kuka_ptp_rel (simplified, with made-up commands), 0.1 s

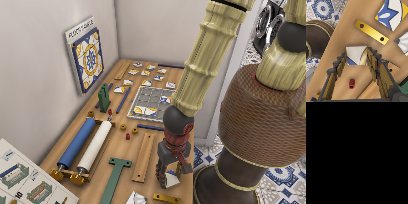R joints -54 32 36 93 0 19 101, 335 421 25, 0 -1 -100, 73 68 -1, 54. Torso joints 366. Base. Camera 283 793 646, 25 -75 -62, -94 -34 3

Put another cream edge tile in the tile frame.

PTP_REL {A1 0.05, A2 -0.66, A3 -0.09, A4 0.43, A5 0.00, A6 0.31, A7 -0.05}
GRIP(45.1)
